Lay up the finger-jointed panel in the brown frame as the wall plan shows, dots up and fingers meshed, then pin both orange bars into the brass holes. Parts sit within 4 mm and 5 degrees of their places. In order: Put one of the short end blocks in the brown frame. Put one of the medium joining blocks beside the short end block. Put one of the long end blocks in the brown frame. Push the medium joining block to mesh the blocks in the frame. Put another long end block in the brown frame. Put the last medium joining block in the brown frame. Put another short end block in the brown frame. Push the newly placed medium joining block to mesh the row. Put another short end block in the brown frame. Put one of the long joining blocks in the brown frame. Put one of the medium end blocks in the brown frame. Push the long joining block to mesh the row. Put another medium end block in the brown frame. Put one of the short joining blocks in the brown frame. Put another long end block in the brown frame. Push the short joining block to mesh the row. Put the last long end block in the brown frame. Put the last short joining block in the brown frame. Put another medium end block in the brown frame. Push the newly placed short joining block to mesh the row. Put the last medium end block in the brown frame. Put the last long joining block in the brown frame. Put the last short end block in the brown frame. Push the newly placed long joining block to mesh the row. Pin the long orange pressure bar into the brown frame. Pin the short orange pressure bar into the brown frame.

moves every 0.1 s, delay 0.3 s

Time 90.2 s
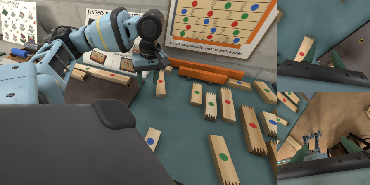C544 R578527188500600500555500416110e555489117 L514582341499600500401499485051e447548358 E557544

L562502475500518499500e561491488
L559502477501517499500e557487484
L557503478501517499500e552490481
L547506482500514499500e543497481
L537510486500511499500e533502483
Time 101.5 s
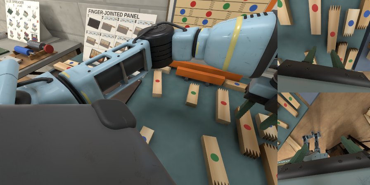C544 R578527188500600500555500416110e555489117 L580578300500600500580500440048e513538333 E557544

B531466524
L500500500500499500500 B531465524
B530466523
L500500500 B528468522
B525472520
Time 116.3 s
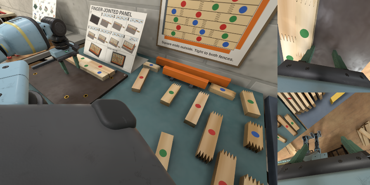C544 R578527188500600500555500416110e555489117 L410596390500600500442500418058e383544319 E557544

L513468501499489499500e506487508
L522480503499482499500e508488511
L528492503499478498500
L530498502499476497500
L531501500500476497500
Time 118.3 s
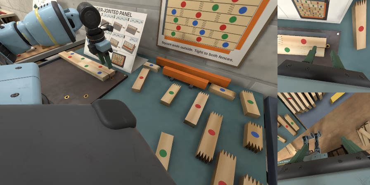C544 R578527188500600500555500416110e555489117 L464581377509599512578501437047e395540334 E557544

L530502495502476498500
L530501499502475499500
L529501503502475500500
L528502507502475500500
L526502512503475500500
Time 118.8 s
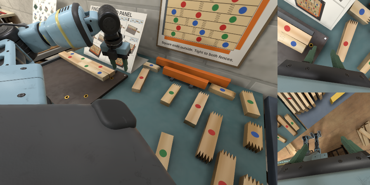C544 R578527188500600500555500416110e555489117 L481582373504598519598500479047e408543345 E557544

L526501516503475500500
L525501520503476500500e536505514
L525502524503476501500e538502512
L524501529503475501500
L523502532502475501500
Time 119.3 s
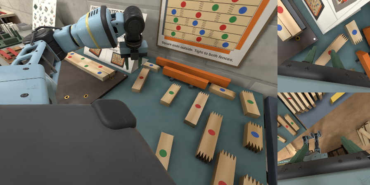C544 R578527188500600500555500416110e555489117 L496582379494597523597500525047e428547354 E557544

L522502535502476502500
L521503536503477502500
L518506533503479501500
L513511527502484501500
L508516518502490501500
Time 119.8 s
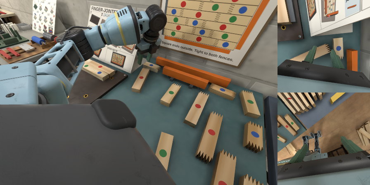C544 R578527188500600500555500416110e555489117 L508583396481596521575501566047e452548358 E557544

L504518509501495501500
L501513504501498500500
hold
hold
hold
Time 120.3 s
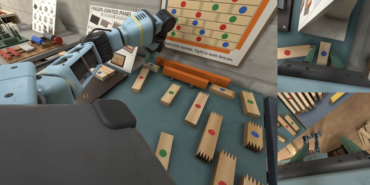C544 R578527188500600500555500416110e555489117 L514590407474595517558501581047e463550358 E557544

hold
L499505502
L499510504
L499512503500499500500
L500512501
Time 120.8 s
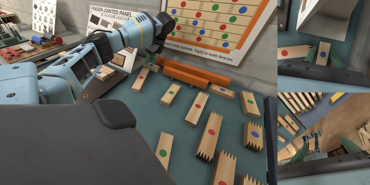C544 R578527188500600500555500416110e555489117 L514591407475595518558500581047e463551358 E557544

L500512500500500500500
L500512500
L500508500
hold
hold
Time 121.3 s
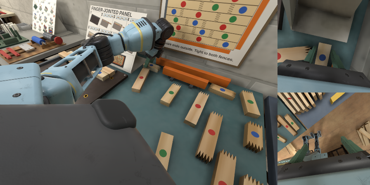C544 R578527188500600500555500416110e555489117 L513597408475595518558500582047e463553357 E557544

L500500500
L500500500500500500485
hold
hold
hold
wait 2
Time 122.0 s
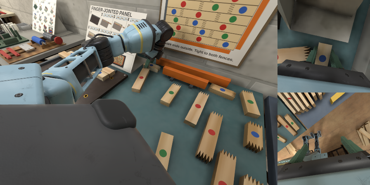C544 R578527188500600500555500416110e555489117 L513598408475595518558500582039e463554357 E557544

L500489500500500500504
L500476500e501487501
L498462496
L494457489499500499500
L487466476497500496500
L480480463495500493500
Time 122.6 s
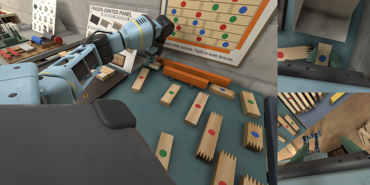C544 R578527188500600500555500416110e555489117 L513589407475595518558500582039e463549358 E557544

L472492453494499493500
L467498447494499494500e444498495
L464501445495500496500
L461502445496500496500
L457502448497500497500
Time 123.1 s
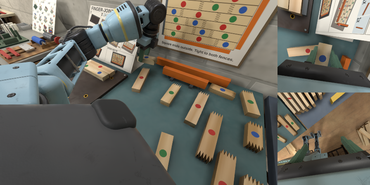C544 R578527188500600500554500416110e555489117 L501578387485598512558499582039e440547357 E557544

L454502454497500498500
L451502463
L448502474499499501500
L445502491501500503500
L443502507502500504500
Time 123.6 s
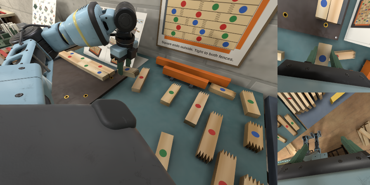C544 R578527188500600500555500416110e555489117 L477580361489599509558499581039e410543346 E557544

L444503523503500505500
L448502535503500505500
L450501544503500505500
L452501549504500505500
L454502552505500506500e497497496
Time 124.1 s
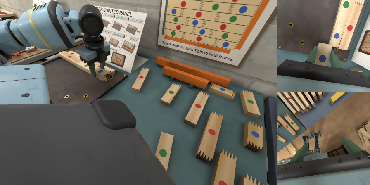C544 R578527188500600500555500416110e555489117 L449581367483598512558500582039e390536328 E557544

L456502551504500505500e501501502
L456502551503500503500e503503505
L455502550
L452502546501500501500
L449502541
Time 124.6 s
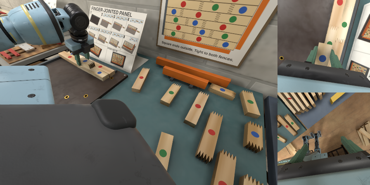C544 R578527188500600500555500416110e555489117 L424582393475595517558500582039e388535326 E557544

L445502533
L441503526
L440502516500500501500e501506501
L445502508e500505500
L458502504
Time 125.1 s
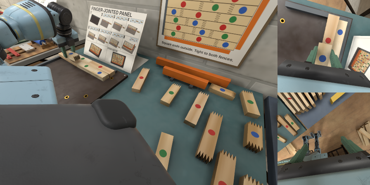C544 R578527188500600500555500416110e555489117 L395584413475595517557500582039e391535330 E557544

L473501501
L488500501
L496500500
hold
hold
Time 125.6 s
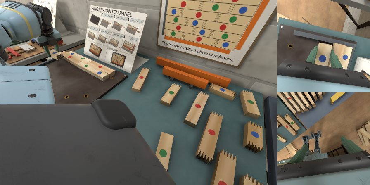C544 R578527188500600500555500416110e555489117 L375584415475595517557500582039e391537330 E557544

L501500501
hold
hold
hold
L501508500
L501516500500501500500
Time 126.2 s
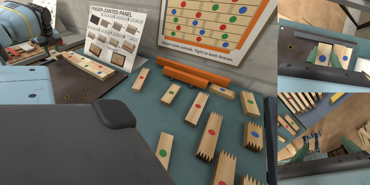C544 R578527188500600500555500416110e555489117 L375585416475595517558500582039e391537330 E557544

L501521501
L500522501
L500517500
L499510500
L500505500
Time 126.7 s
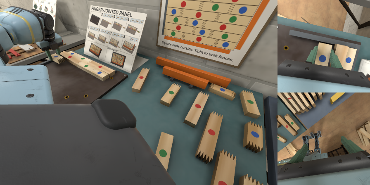C544 R578527188500600500555500416110e555489117 L376593416475595518558500581039e391538330 E557544

hold
hold
hold
L499500500500500500519
hold
hold
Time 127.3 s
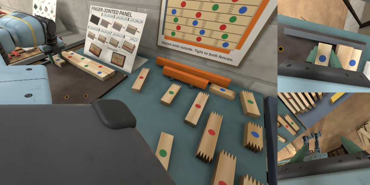C544 R578527188500600500555500416110e555489117 L376596416475595518558500581039e391539330 E557544

hold
L503497503
L502489501
L504479499
L508467496500501500500
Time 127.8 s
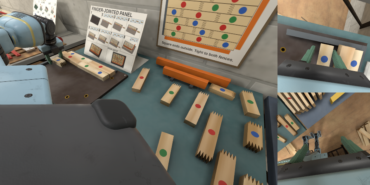C544 R578527188500600500555500416110e555489117 L375595415475595517558500581057e391539330 E557544

L518466490500504500497
L531475482499508499500
L544487474498510498500e486496480
L552496470498512497500e486499480
L556501467498513497500e488499482
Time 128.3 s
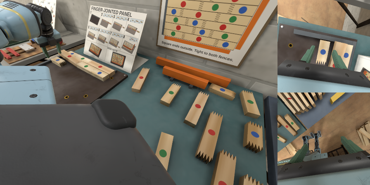C544 R578527188500600500555500416110e555489117 L381582412476595519562500579055e388534325 E557544

L557503465497514498500e491499485
L557503465497514498500e495501492
L558502466497513497500e498501497
L558502465497513497500e500500500
L558503465497514498500e503503506
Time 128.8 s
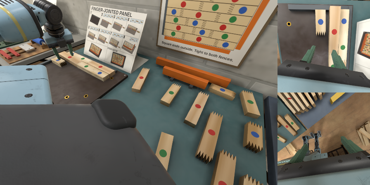C544 R578527188500600500555500416110e555489117 L408580395483596520578500562055e382533317 E557544

L558503465497514498500e506504511
L558503465496514498500e510505517
L558503464496514498500e515505522
L558502464496514498500e519505526
L558502464497513498500e523508530
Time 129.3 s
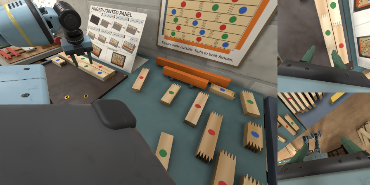C544 R578527188500600500555500416110e555489117 L439581377491598520591500541055e385535321 E557544

L558502464497513499500
L558502464496514499500
L557502464496514499500
L556502464496513499500
L557502463497513499500
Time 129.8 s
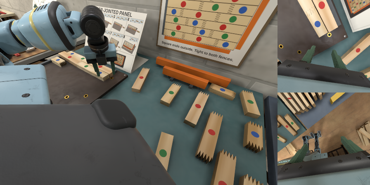C544 R578527188500600500555500416110e555489117 L470581358497599516599500516055e399539338 E557544

L556502463497514500500
L556502463497514500500e571517525
L556502464497513500500e574514517
L556501464497513500500e573506510
L555502464497514500500e568493503
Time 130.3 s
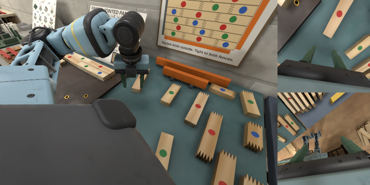C544 R578527188500600500555500416110e555489117 L499582339501599511600500491055e433549356 E557544

L555501464497514500500e564487498
L554501464497514500500e563487492
L555502465497513501500e562491487
L554502466497513501500e560497482
L551503467498513500500e554500479
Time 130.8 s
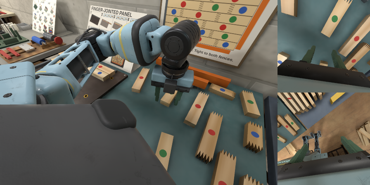C544 R578527188500600500555500416110e555489117 L529583320501600505594501466055e470546357 E557544

L543505471498511500500
L534509477498508500500
L524514485499506500500
L514517492499504499500
L507514496
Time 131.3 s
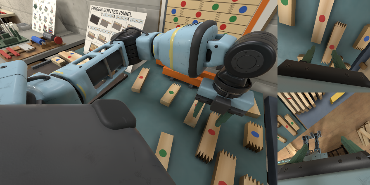C544 R578527188500600500555500416110e555489117 L556584303500600501584501446055e497546346 E557544

L502508499
L501502500500500500500
hold
hold
hold
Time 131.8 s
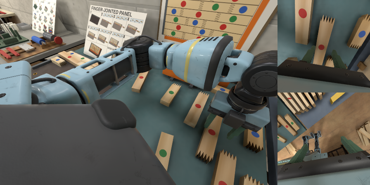C544 R578527188500600500555500416110e555489117 L561590299500600500581500442055e501549343 E557544

L497503503
L494507505
L495514504
L498518501
L500517500
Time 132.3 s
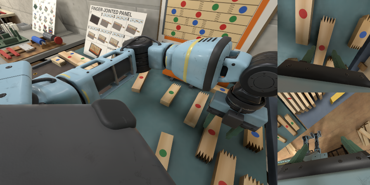C544 R578527188500600500555500416110e555489117 L560592300500600500581500442055e499550344 E557544

L500511500
L500506500
L500502500
hold
L500500500500500500477
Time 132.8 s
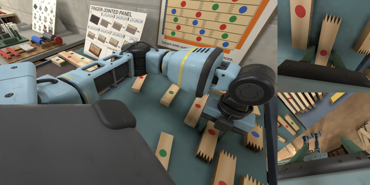C544 R578527188500600500555500416110e555489117 L560599301500600500581500442055e498554345 E557544

hold
hold
hold
hold
hold
L500488500
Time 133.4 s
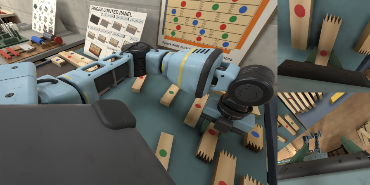C544 R578527188500600500555500416110e555489117 L560599301500600500581500442039e498554345 E557544

L499475500e502483500
L496462502500501500500
L490457506500503500500
L477465515500507500500e479477512
L464479523500511500500e463480519
L452492530500515500500e448490523
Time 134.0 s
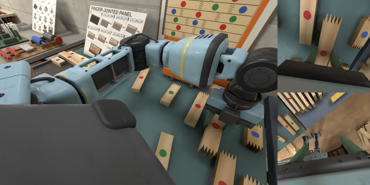C544 R578527188500600500555500416110e555489117 L558584302500600500580500440039e497546346 E557544

L445499534500517500500
L443502536500517501500
L443502536500517501500
L443502536500517501500
L441503536500517501500
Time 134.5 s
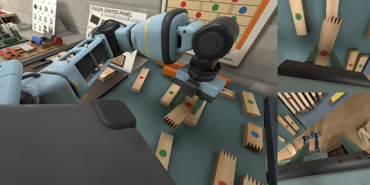C544 R578527188500600500555500416110e555489117 L532580317501600500561500421039e469542357 E557544

L442503536501517501500
L442502536501517500500
L443502536501517500500
L442502536500517501500
L442502536501518501500
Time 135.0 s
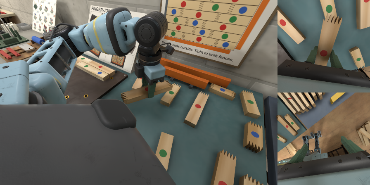C544 R578527188500600500555500416110e555489117 L501581336501600500533500406039e429545355 E557544

L442502536501518501500e446497465
L443502536501517501500e455499465
L443502536500517501500e462499466
L442502535500517501500e467500467
L442502535501517501500e474501471
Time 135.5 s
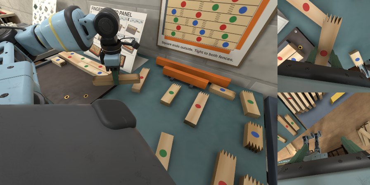C544 R578527188500600500555500416110e555489117 L471582355500600500502500400039e398543337 E557544

L442502536501518501500e481500476
L442502535501518501500e486501481
L442502535501517501500e491501487
L443502535500517501500e494499491
L446502533500517501500e498499497
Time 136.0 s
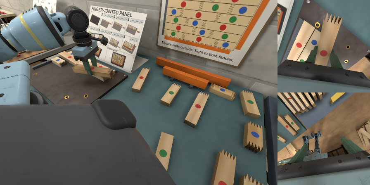C544 R578527188500600500555500416110e555489117 L439584373501600500470500405039e385543322 E557544

L452501530501515501500e501499502
L463501523501511501500e502499503
L477501515500508501500
L490500509
hold
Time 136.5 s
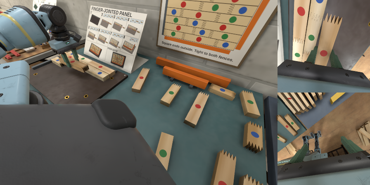C544 R578527188500600500554500416110e555489117 L412585389501600500445500417039e384543320 E557544

hold
hold
L500500500
hold
hold
L502509497
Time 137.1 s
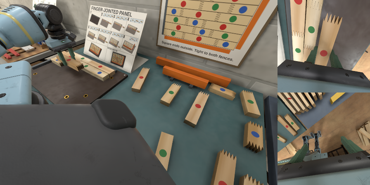C544 R578527188500600500555500416110e555489117 L410585392500600500442500419039e384542321 E557544

L503519496
L501524498
L497522501
L493515504
L490506507501500500500
L490502507
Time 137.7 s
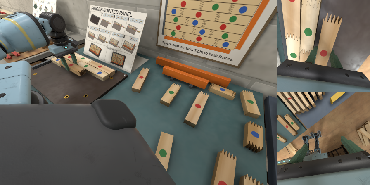C544 R578527188500600500555500416110e555489117 L410594391500600499442500419039e383543320 E557544

L493500505
L496500502
hold
hold
L500500500500500500500
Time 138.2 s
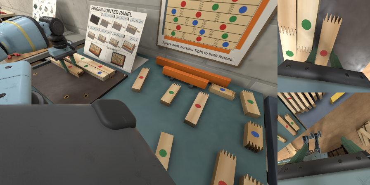C544 R578527188500600500555500416110e555489117 L406596393501600500442500418039e384543321 E557544

hold
hold
hold
L499500500500500500519
hold
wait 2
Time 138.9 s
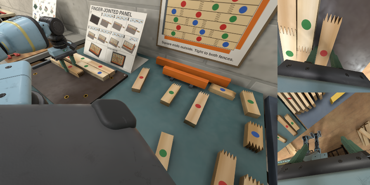C544 R578527188500600500555500416110e555489117 L406596393501600500442500419040e384543320 E557544

hold
L499493500500500501500
L498484500
L503473498500502500500
L510464496500504500497
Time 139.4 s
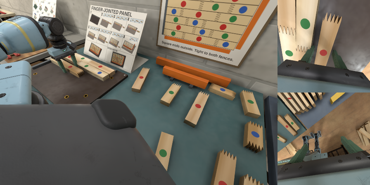C544 R578527188500600500555500416110e555489117 L406595393500600500442500419058e384543320 E557544

L526468491500509500500
L542480486500514500500
L555493481500518500500e504493505
L561500478499520500500
L563502477499521500500
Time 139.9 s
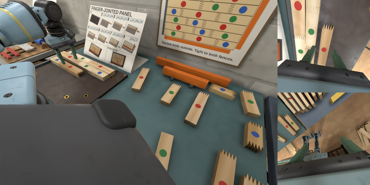C544 R578527188500600500555500416110e555489117 L416580389500600500432500427055e385540322 E557544

L565503478499522499500
L565503478499522499500
L564503477499522499500
L564502477500522499500e530510530
L564502477500521499500
